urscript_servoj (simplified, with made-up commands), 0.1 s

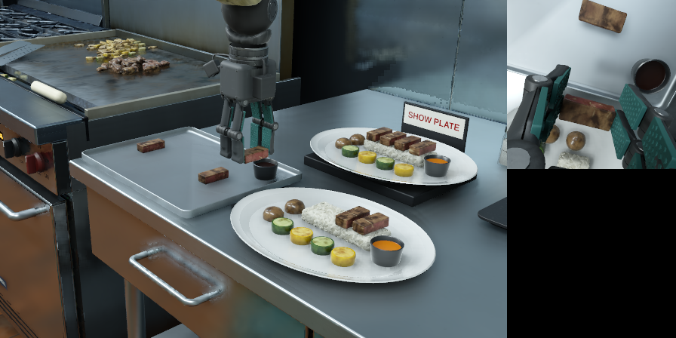R joints 109 27 31 76 -53 -50 -67, 885 -298 90, 0 1 -100, 100 5 0, 54. Torso joints 845. Camera 241 -1113 458, 58 72 -37, 78 -62 2
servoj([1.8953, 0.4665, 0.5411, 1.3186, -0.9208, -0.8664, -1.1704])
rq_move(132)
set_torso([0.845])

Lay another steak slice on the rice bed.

servoj([1.8813, 0.5217, 0.5443, 1.2687, -0.9216, -0.8946, -1.2522])
rq_move(137)
